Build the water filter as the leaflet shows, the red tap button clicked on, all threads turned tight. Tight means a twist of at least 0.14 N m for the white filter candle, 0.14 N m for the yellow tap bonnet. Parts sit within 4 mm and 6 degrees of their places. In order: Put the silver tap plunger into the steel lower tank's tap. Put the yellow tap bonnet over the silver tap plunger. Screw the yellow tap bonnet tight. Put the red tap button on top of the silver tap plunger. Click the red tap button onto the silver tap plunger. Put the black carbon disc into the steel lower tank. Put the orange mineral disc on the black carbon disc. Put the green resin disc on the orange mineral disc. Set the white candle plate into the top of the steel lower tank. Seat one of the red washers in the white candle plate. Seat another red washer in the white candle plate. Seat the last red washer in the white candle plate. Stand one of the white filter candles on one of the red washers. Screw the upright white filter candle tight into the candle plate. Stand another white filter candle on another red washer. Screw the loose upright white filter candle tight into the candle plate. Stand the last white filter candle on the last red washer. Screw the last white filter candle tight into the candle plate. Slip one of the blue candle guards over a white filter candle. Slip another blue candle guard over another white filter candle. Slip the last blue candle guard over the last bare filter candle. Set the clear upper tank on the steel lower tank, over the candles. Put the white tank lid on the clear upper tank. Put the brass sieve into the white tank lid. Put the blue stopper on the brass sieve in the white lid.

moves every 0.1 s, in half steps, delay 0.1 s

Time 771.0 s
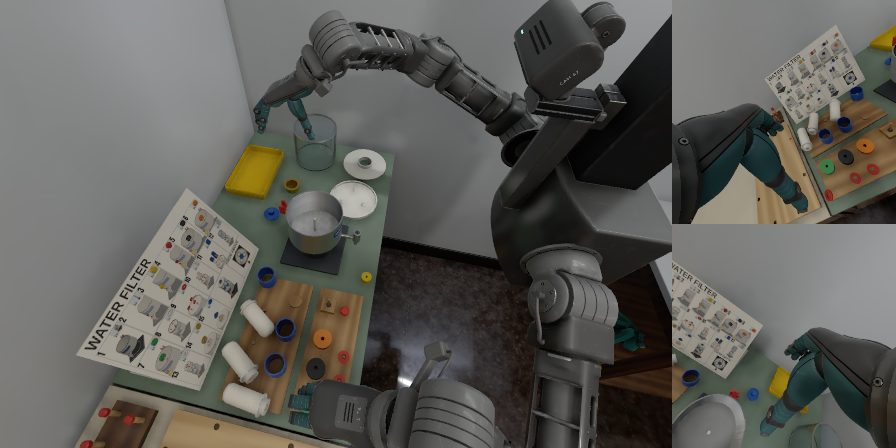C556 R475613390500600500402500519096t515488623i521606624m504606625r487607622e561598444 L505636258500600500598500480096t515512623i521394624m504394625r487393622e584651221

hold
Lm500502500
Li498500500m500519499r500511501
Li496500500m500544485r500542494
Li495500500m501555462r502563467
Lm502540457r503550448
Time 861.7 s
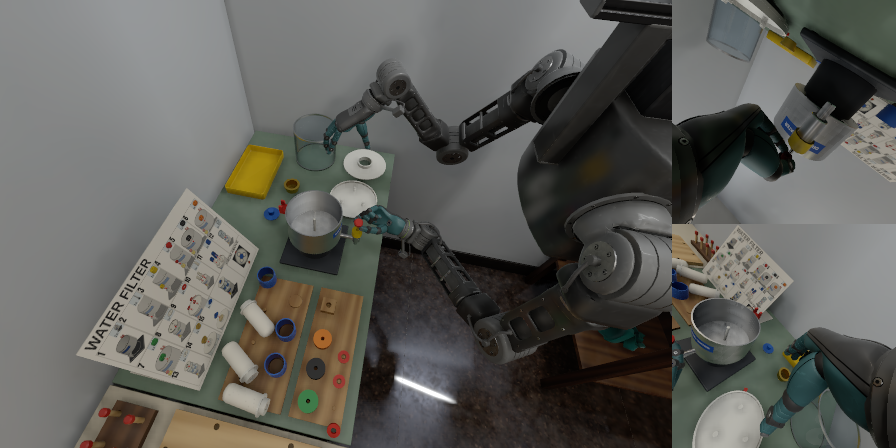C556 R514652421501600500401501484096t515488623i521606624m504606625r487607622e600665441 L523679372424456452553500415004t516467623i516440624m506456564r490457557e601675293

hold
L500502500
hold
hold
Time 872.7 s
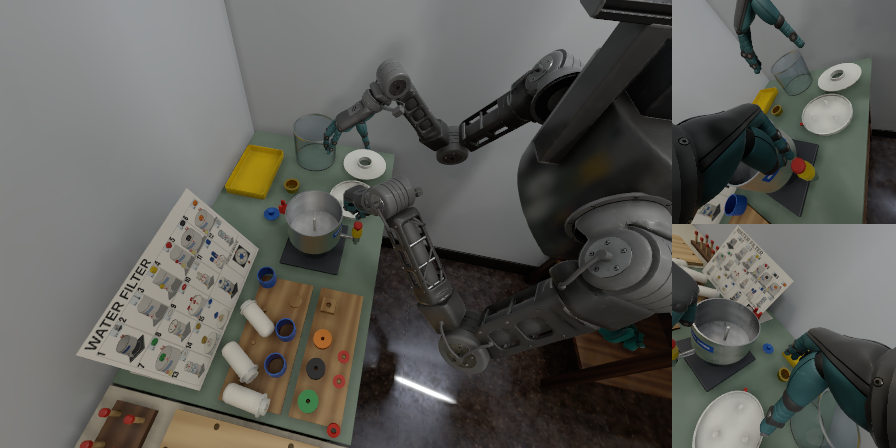C556 R514652421501600500401501484096t515488623i521606624m504606625r487607622e600665441 L522668372500600500553500415000t509454621i521453625m506456569r490458561e576668289

Lt501544503i504449500m499461552r500501503
Lt503544498i504455495m500446544r500501505
Lt504528497m501445522
Lm501474505
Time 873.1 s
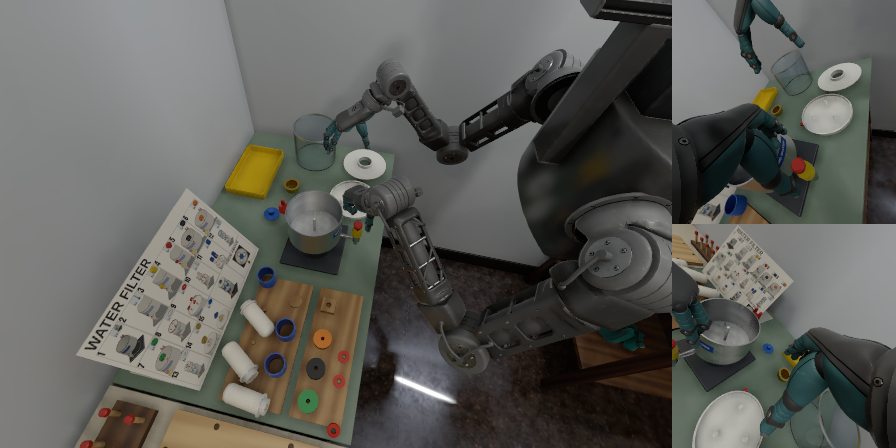C556 R514652421501600500401501484096t515488623i521606624m504606625r487607622e600665441 L522668372500600500553500415089t512507624i525399626m506407626r490460566e576668289

Lt502506498i500495498m501487499
hold
Lt500502500
L499496497t500487502i500504500m500506500
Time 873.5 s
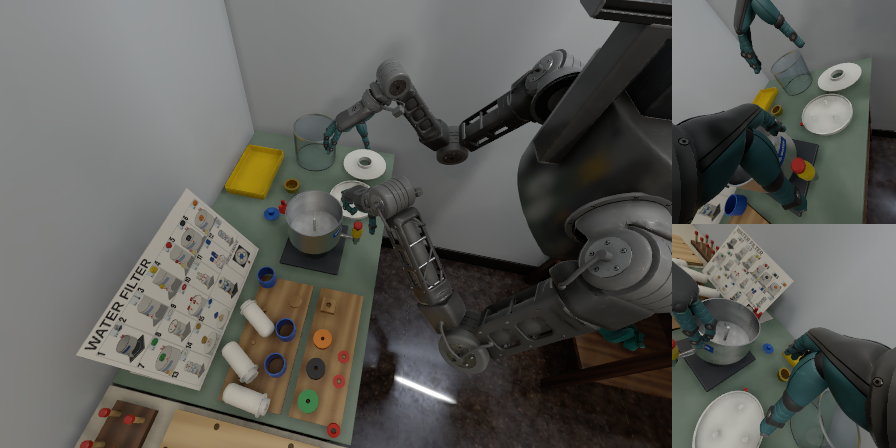C556 R514652421501600500401501484096t515488623i521606624m504606625r487607622e600665441 L522668372500600500553500415096t514513622i525398626m506394625r490460566e576668289

L495478485t501480502i499510500m500512500
L489464468t501484501m500512500
L480466441t501496500m500511500
L473482416t500497500i500506499m500505500
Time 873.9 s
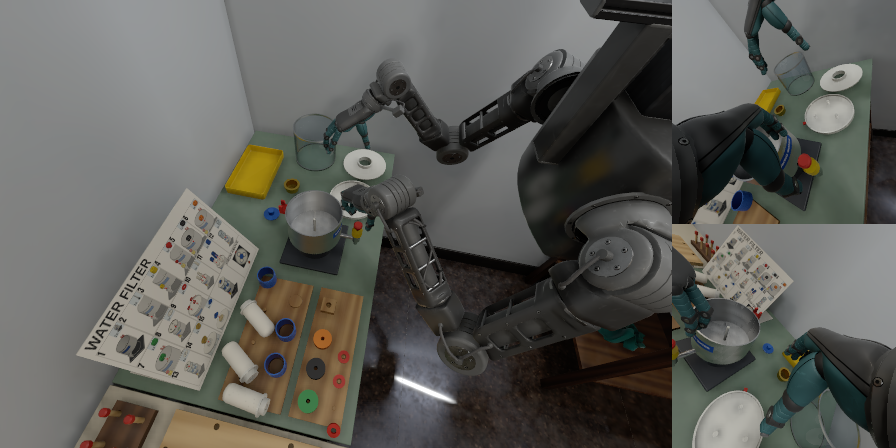C556 R514652421501600500401501484096t515488623i521606624m504606625r487607622e600665441 L520662366500600500553500415072t515495624i524408626m506408625r490460566e574667286

L469500398t500498500i500503500m500505500
L469514393i500504500m500504500
L466524394t500496500i500499500m500502500
L467528397t500490500i500503500m500504500r500500498e536494441
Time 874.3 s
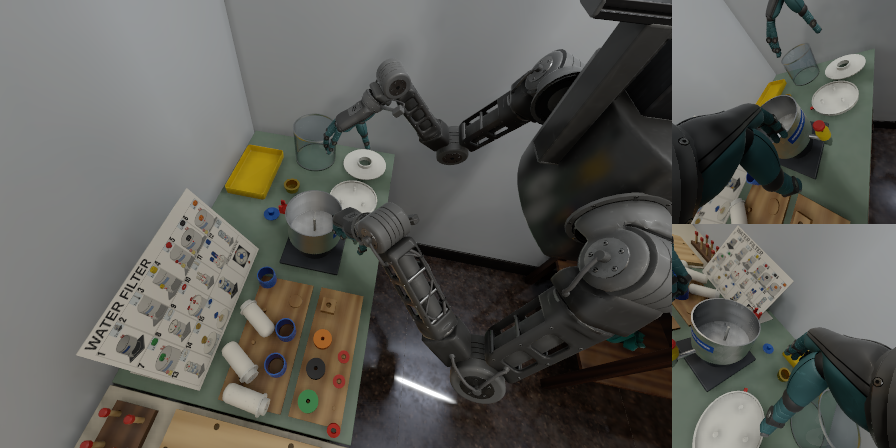C556 R514652421501600500401501484096t515488623i521606624m504606625r487607622e600665441 L513664345500600500553500415065t515492624i524413626m506413625r490460566e578665272

L467532397t500497500i500501500m500502500r500500499e538494446
L468538400t500503500m500501500r500500501
L468542400500500500500m500499500r500500501
L468544401t500504500
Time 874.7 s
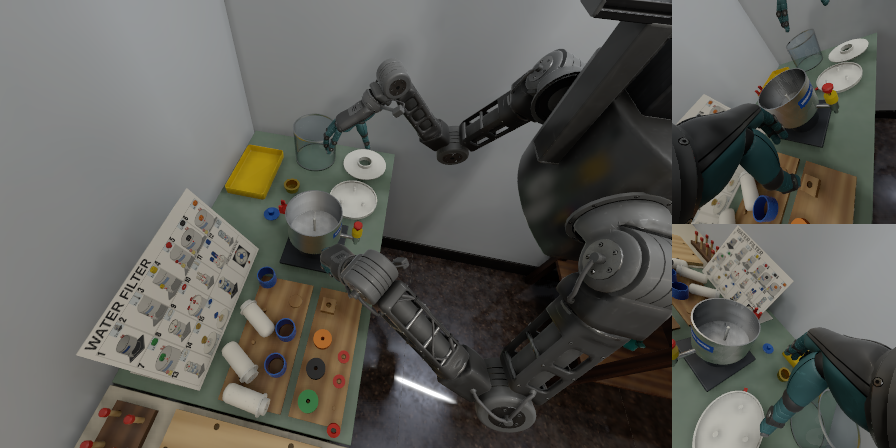C556 R514652421501600500401501484096t515488623i521606624m504606625r487607622e601665441 L507672324500600500553500415062t515491624i524414626m506415625r490460566e586664261

L470548402
L471550405e524492471
L472554407e521494478
L471558409
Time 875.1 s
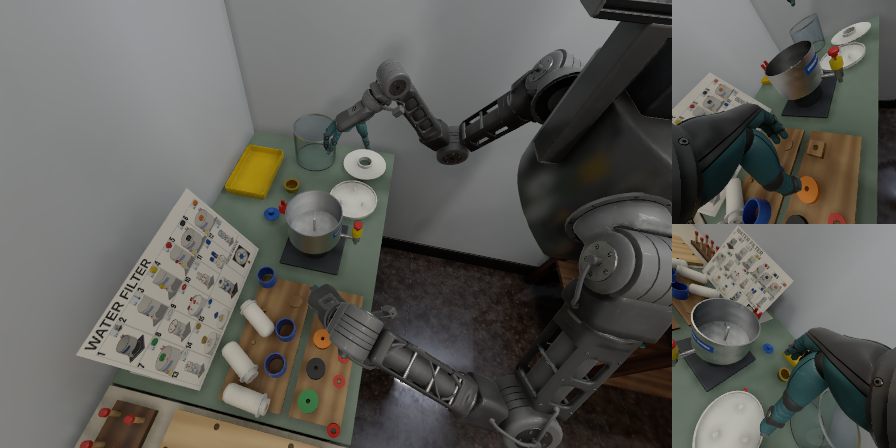C556 R514652421501600500401501484096t515488623i521606624m504606625r487607622e600665441 L501682304500600501553500415063t515492624i524414626m506414625r490460566e591662254

L472564414
L474568419
L479570434500498500500
L486566449
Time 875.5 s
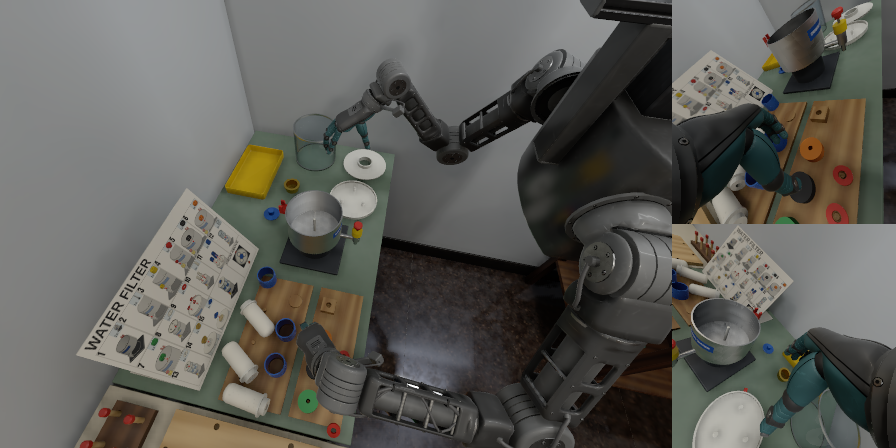C556 R514652421501600500401501484096t515488623i521606624m504606625r487607622e600665441 L496694289500600500553500415063t515492624i524414626m506414625r490460566e592660252

L492554471
L497540486
L497520497
hold
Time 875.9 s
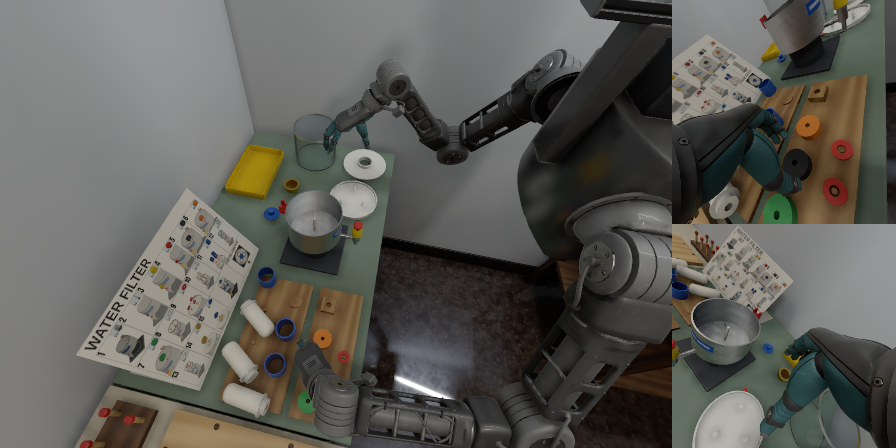C556 R514652421501600500401501484096t515488623i521606624m504606625r487607622e600665441 L494705283501600501554500416063t515492624i524414626m506414625r490460566e593661252

hold
L500500500
L502502501
L500510500
L500520500
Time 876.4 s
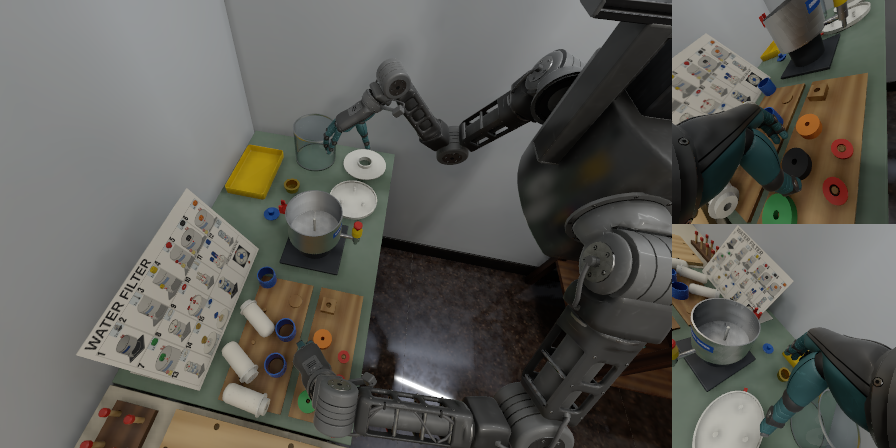C556 R514652421501600500401501484096t515488623i521606624m504606625r487607622e600665441 L494705283500600501554500416063t515492624i524414626m506414625r490460566e593661252

L500532500
L502538501
L500530500
L500518500497500501500
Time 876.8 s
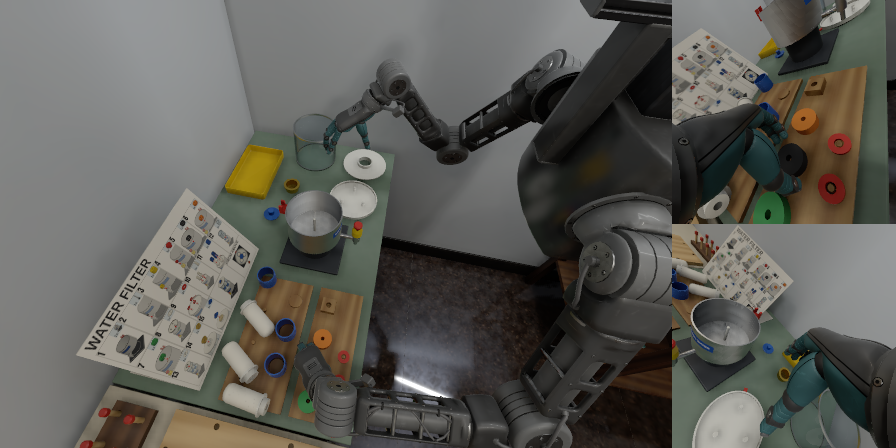C556 R514652421501600500401501484096t515488623i521606624m504606625r487607622e600665441 L494711283501600501554500416063t515492624i524414626m506414625r490460566e593662254

hold
hold
Lt500499500m500501500
Lt500488500i500511500m500512500
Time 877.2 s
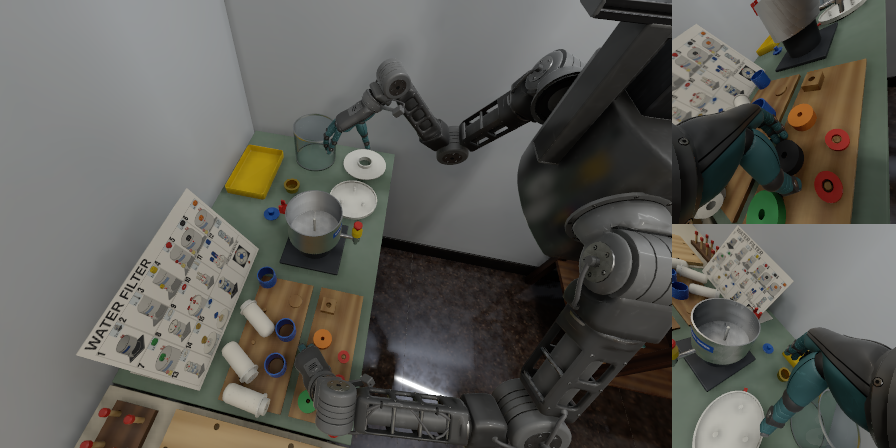C556 R514652421501600500401501484096t515488623i521606624m504606625r487607622e600665441 L494713283500600499554500416063t515492624i524414626m506414625r490460566e593662254

hold
Lt500489500i500511500m500512500
Lt500502500i500506500m500502500
Lt500499499i500502499m500502499
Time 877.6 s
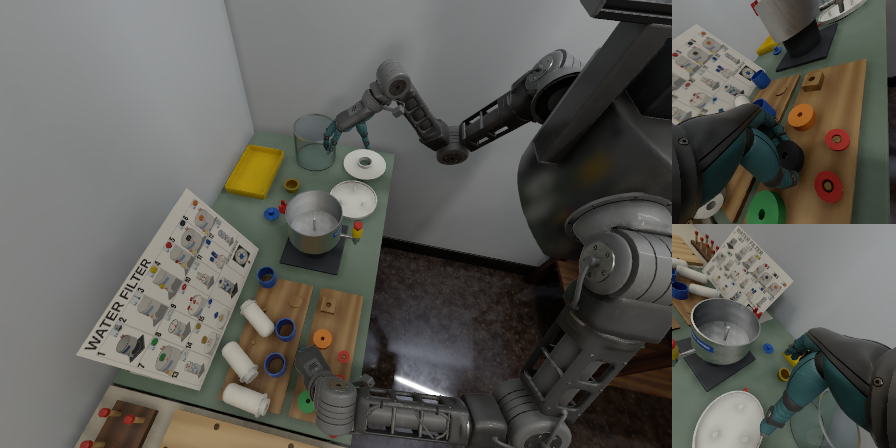C556 R514652421501600500401501484096t515488623i521606624m504606625r487607622e600665441 L494713283500600499554500416044t515484625i524425626m506425626r490460566e593662254

Lt501491498i500502499m500504498r500500498
Lt501485498i499504499m500506498r500500497
Lt501485498i499506499m500506498r500500497
Lt501485498i499508499m500508498r500500497
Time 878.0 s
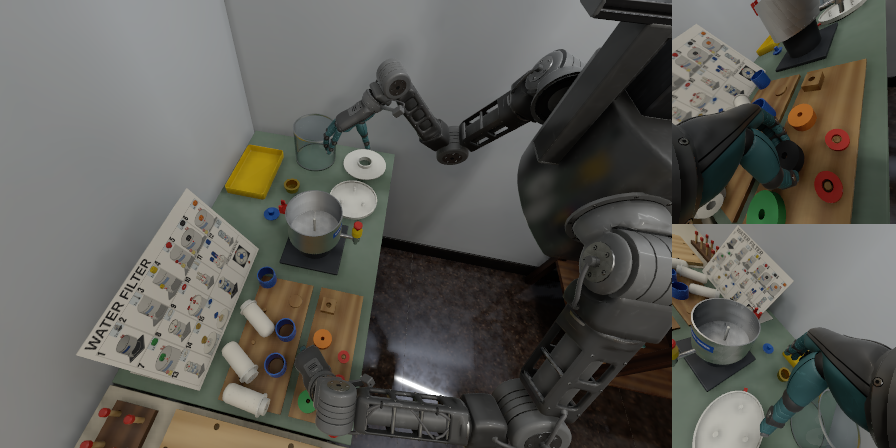C556 R514652421501600500401501484096t515488623i521606624m504606625r487607622e600665441 L494713283500600499554500416042t515482624i524425625m506425625r490460564e593662254

Lr500500497
Lt500486498r500500497
Lr500500497
hold
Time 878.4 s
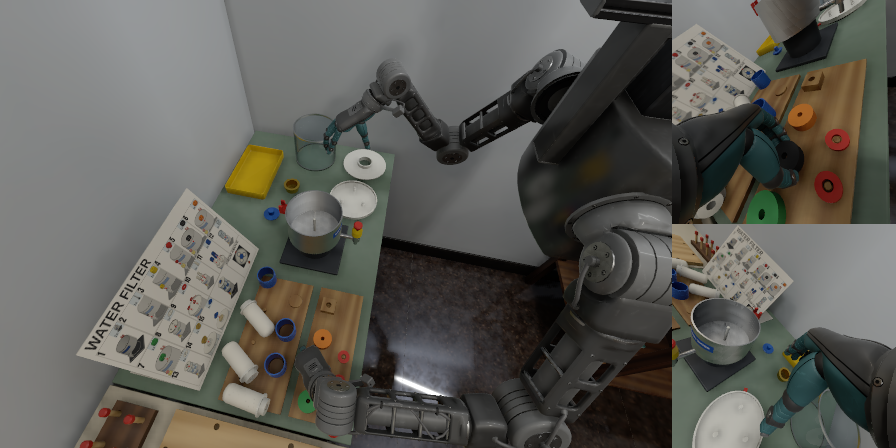C556 R514652421501600500401501484096t515488623i521606624m504606625r487607622e600665441 L494713283500600499554500416042t515483624i524426625m506425625r490460559e593662254

L500486500r500499497
L500462500
L499432508500496500500e500496494
L498410521500490500500i499506499r500499499
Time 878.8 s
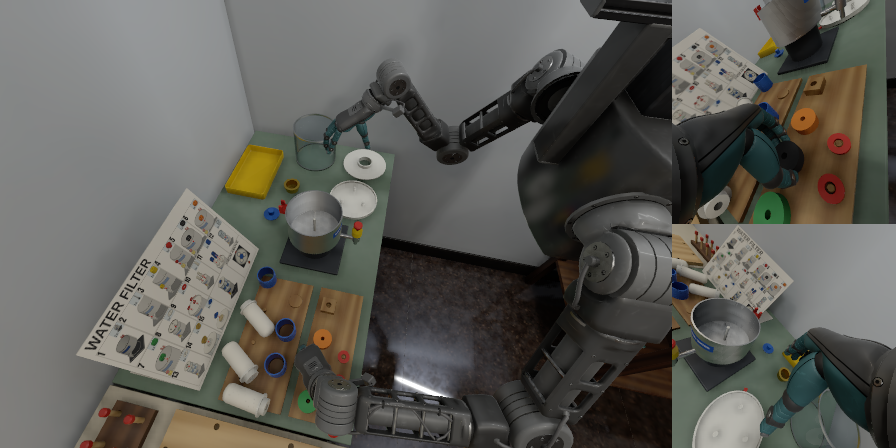C556 R514652421501600500401501484096t515488623i521606624m504606625r487607622e600665441 L494705283500600499555500416042t515483624i524426625m506425625r490459557e593661253

L498402542500488500500
L497402557500488500500
L496410571502486501500
L496420582503486499500
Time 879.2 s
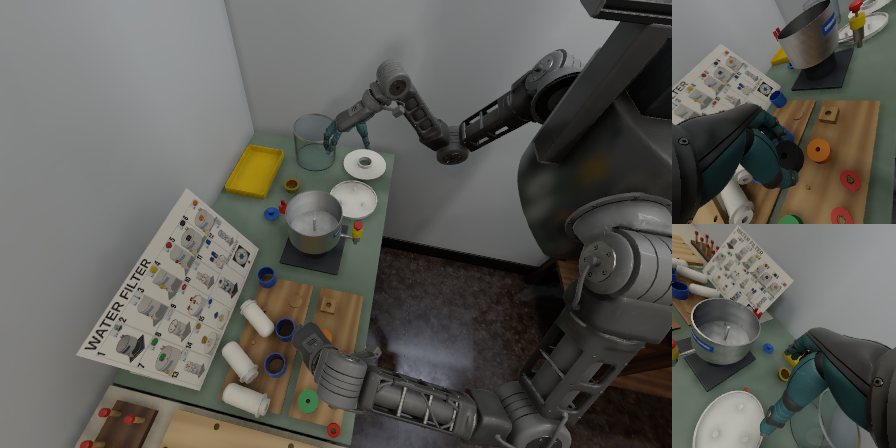C556 R514652421501600500401501484096t515488623i521606624m504606625r487607622e600665441 L493686294499600500562500422042t515483624i524426625m506425625r490458556e590661253

L498430592501486498500e463510535
L498436598500486500500e457510543
L497444602500484500500t502485497r500499500e455510549
L498450604502484501500e453508555
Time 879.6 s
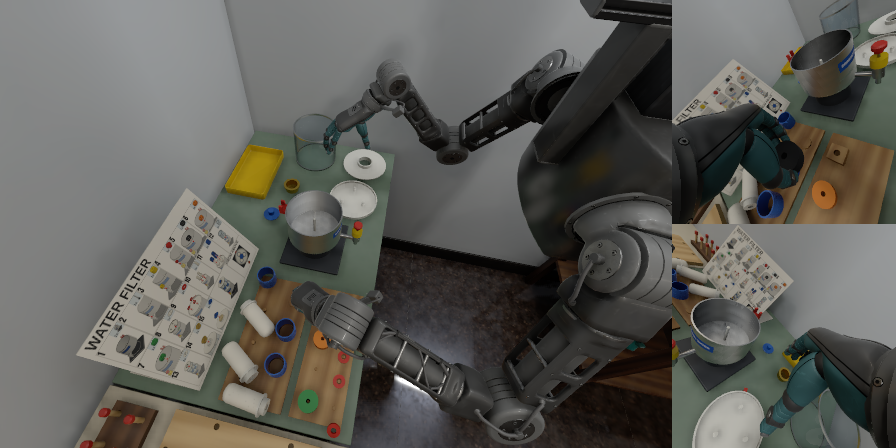C556 R514652421501600500401501484096t515488623i521606624m504606625r487607622e600665441 L493673311500600500569500428042t515483624i524426625m506425625r490458556e584662259

L496456608502484501500e452506563
L497462611500486500500e451504569
L497468613500486500500
L497474613500486500500
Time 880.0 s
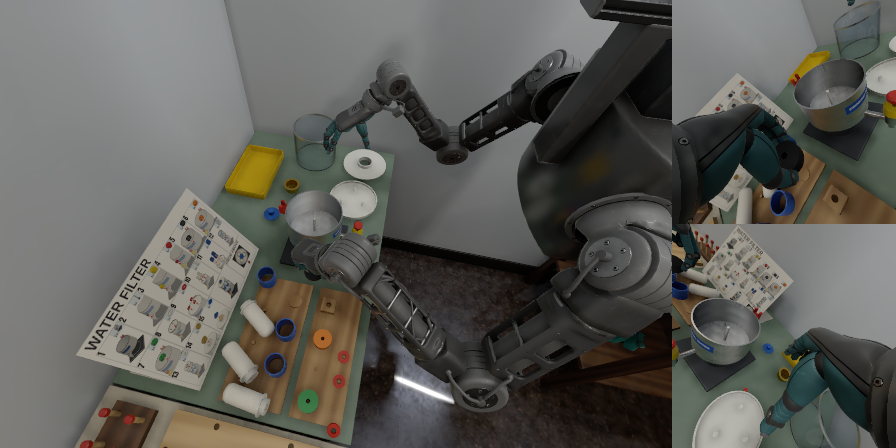C556 R514652421501600500401501484096t515488623i521606624m504606625r487607622e600665441 L492664336500600500577500437042t515482624i524426625m506425625r490457556e571663275

L497482613502484501500
L498490615502484501500
L497500617502486501500e459480555
L498512615499488502500e447466531
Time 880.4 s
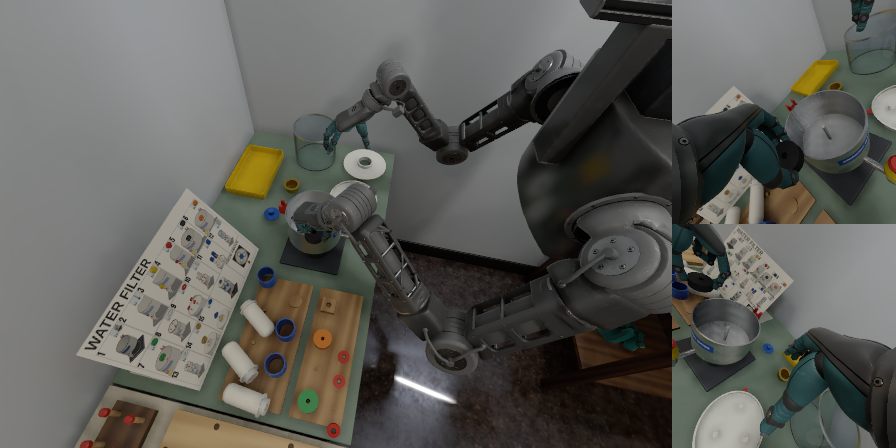C556 R514652421501600500401501484096t515488623i521606624m504606625r487607622e600665441 L492662360500600501584500446042t515482624i524426625m506425625r490457556e563661290

L496528597499488502500e452466518
L496546580500490500500e473478520
L499552553502492501500e486486509
L500548528502494501500e494494498
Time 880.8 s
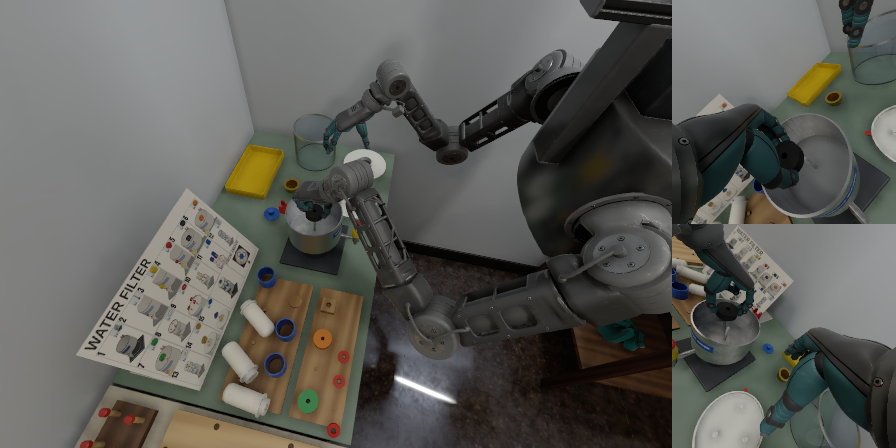C556 R514652421501600500401501484096t515488623i521606624m504606625r487607622e600665441 L491669378499600500588500452042t515482624i524426625m506425625r490457556e556656294

L500532506
L500514500
hold
hold
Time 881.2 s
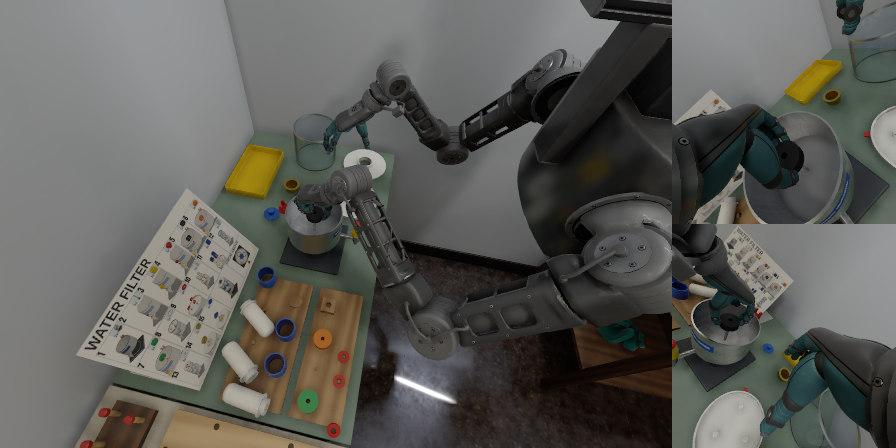C556 R514652421501600500401501484096t515488623i521606624m504606625r487607622e601665441 L491674379499600500588501453042t515482624i524426625m506425625r490457556e556656293

hold
L498504499501500498500
L497508501501498496500
L499512502
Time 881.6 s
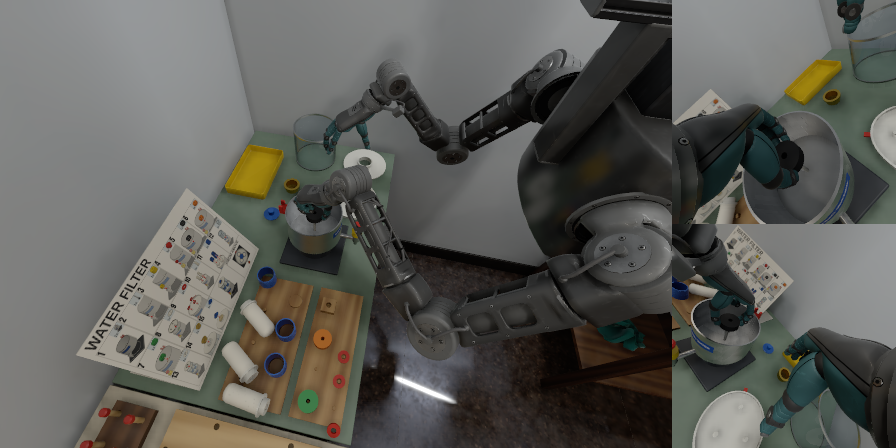C556 R514652421501600500401501484096t515488623i521606624m504606625r487607622e601665441 L491674379500600501589500454042t515482624i524426625m506425625r490457556e557656293

L499512502
L500516500
L500522500
L500538500
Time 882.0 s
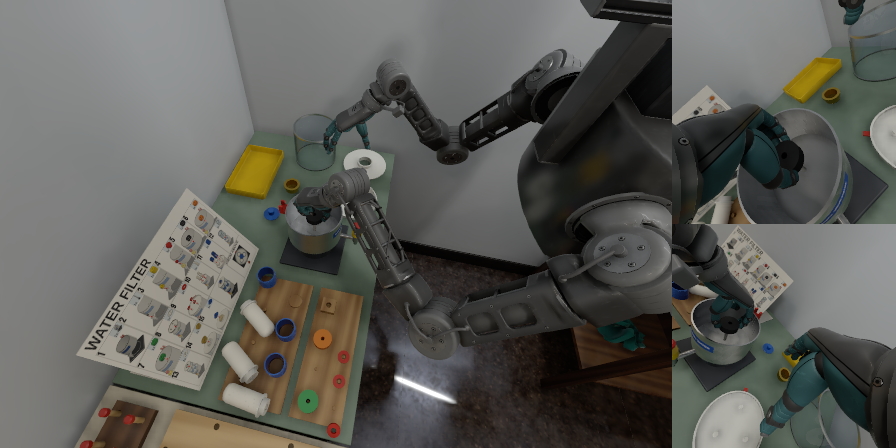C556 R514652421501600500401501484096t515488623i521606624m504606625r487607622e601665441 L491677379501600501589500454042t515482624i524426625m506425625r490457556e557657293

L500554500
L501564498
L503562499
L500544500
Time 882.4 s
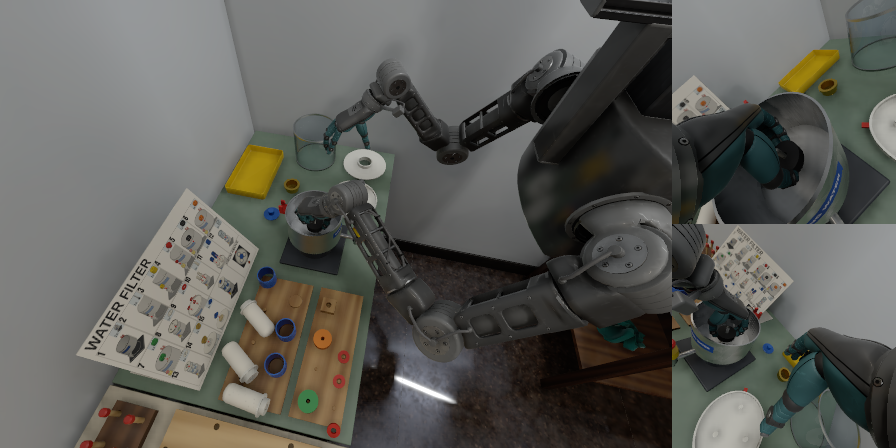C556 R514652421501600500401501484096t515488623i521606624m504606625r487607622e601665441 L491690379501600501589500454042t515482624i524426625m506425625r490457556e561660292

L500524500
hold
hold
hold
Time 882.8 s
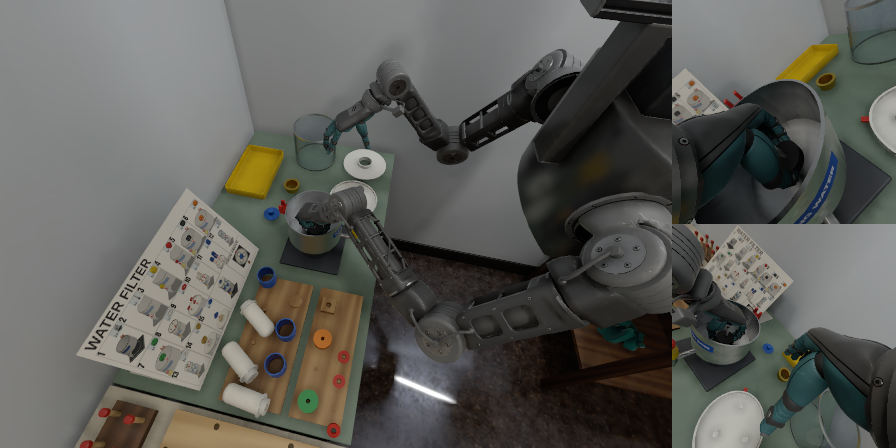C556 R514652421501600500401501484096t515488623i521606624m504606625r487607622e601665441 L491693379501600501589500454042t515482624i524426625m506425625r490457556e562660292

hold
Lt500489499i500505499m500506499
Lt500496500i500502500m500502500
Lt500501500i500499500m500499500
Lt500503500i500497500m500497500
Lt500505500i500495500m500495500
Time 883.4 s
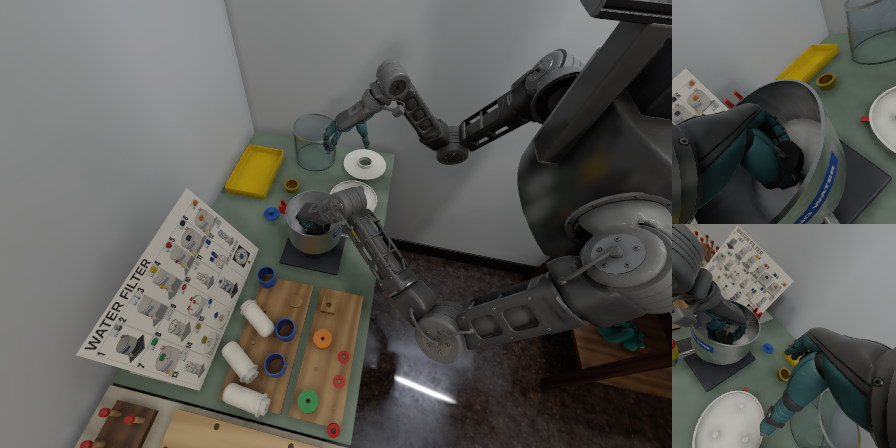C556 R514652421501600500401501484096t515488623i521606624m504606625r487607622e601665441 L491693379501600501589500454045t515484624i524425625m506424625r490457556e562660292

Lt500507500i500491500m500492500r500502504
Lt500504500i500494500m500494500r500501505
Lm500497500r500501505
Lr500501505
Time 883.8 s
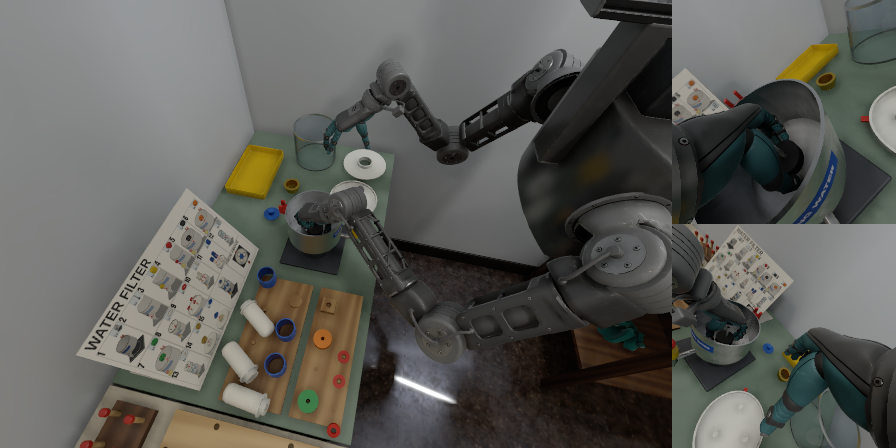C556 R514652421501600500401501484096t515488623i521606624m504606625r487607622e601665441 L491693379501600501589500454058t515490624i524417625m506416625r490458560e562660292

Lr500501505
Lr500501504
hold
hold
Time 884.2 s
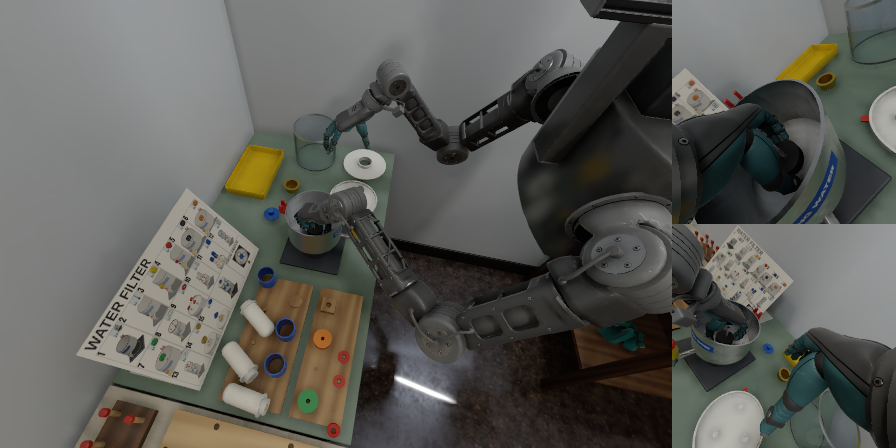C556 R514652421501600500401501484096t515488623i521606624m504606625r487607622e601665441 L491693379501600501589500454058t515490624i524417625m506416625r490460566e562660292

L499474502
L499446502
L497418501
L500406496t500503500i500497500m500497500
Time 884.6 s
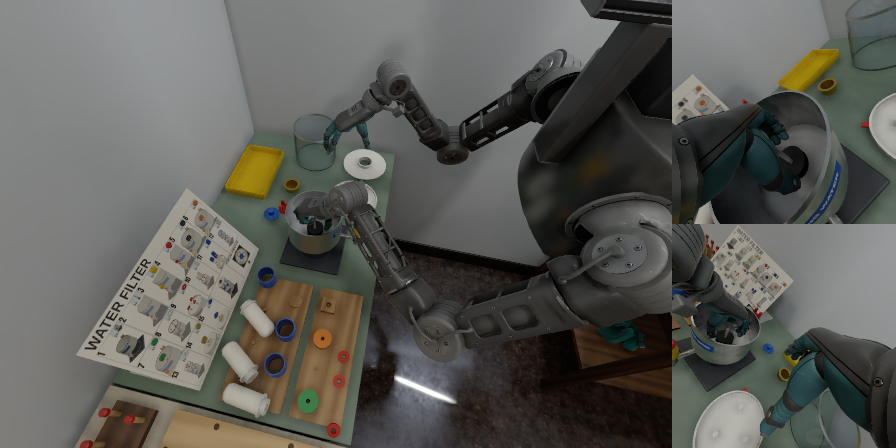C556 R514652421501600500401501484096t515488623i521606624m504606625r487607622e601665441 L491686379501600501589500454058t515490624i524417625m506416625r490460566e561659292

L501402477e470476488
L503412454
L504432424
L507454404
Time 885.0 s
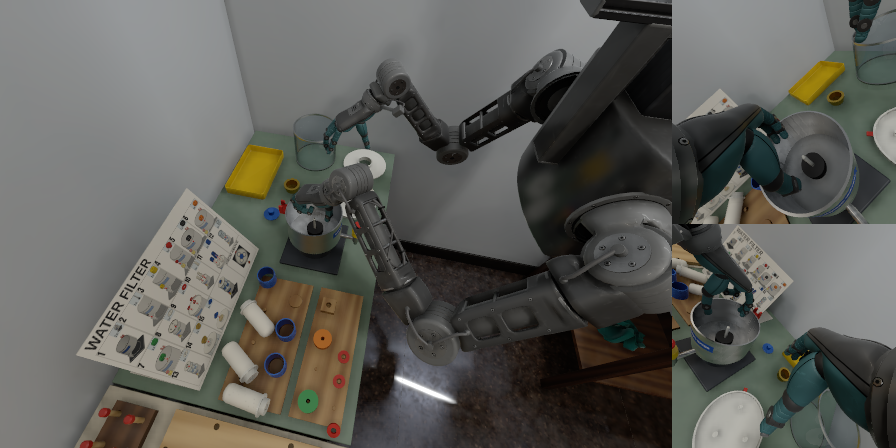C556 R514652421501600500401501484096t515488623i521606624m504606625r487607622e601665441 L491667373501600501589500454064t515493624i524414625m506414625r490460566e556655290

L510478392
L509494390
L510508388498502499500
L509516390
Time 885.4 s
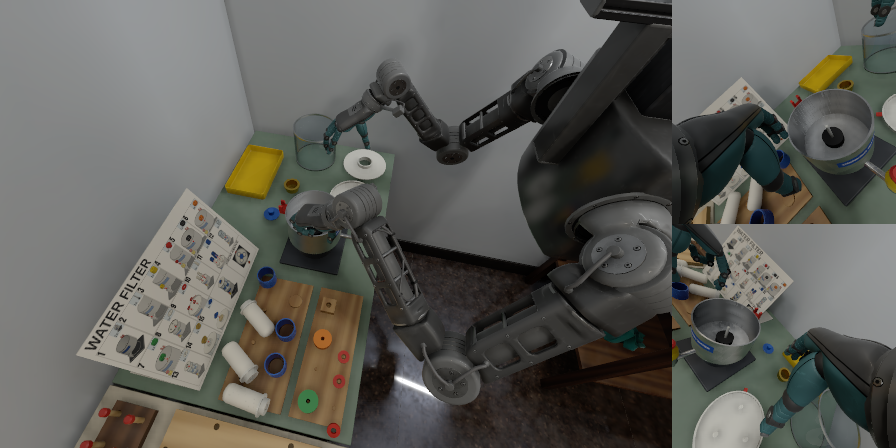C556 R514652421501600500401501484096t515488623i521606624m504606625r487607622e600665441 L493663348501600501589500454064t515493624i524414625m506414625r490460566e562655269

L510526392
L509536394
L509546396
L508552402
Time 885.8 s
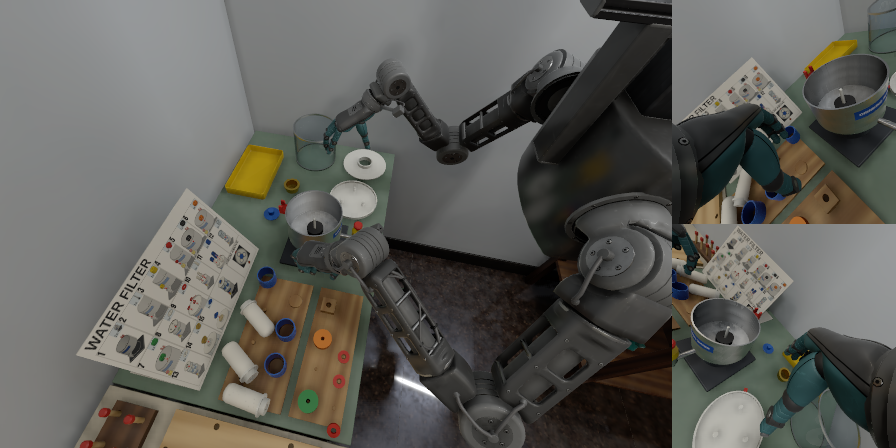C556 R514652421501600500401501484096t515488623i521606624m504606625r487607622e600665441 L495670326501600501588500453064t515493624i524414625m506414625r490460566e574653252

L508564409
L508574415
L506584425
L505590438
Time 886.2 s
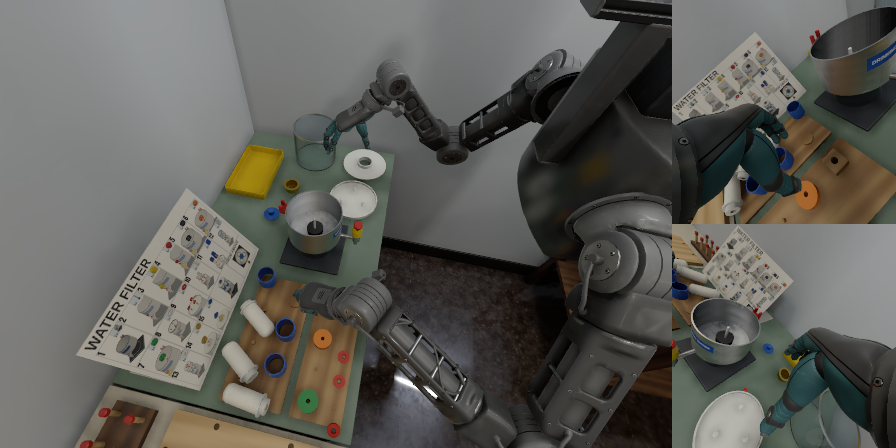C556 R514652421501600500401501484096t515488623i521606624m504606625r487607622e600665441 L497684308501600501588499453064t515493624i524414625m506414625r490460566e588650240

L504590457
L504582474497500501500
L503564488
L500546494
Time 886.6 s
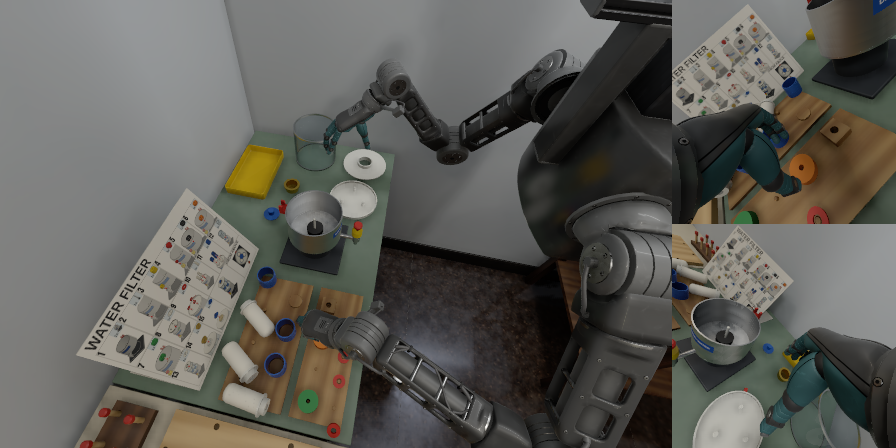C556 R514652421501600500401501484096t515488623i521606624m504606625r487607622e600665441 L498701301501600500588499453064t515493624i524414625m506414625r490460566e594651239

L501524498
L500508500
hold
hold
L502508501
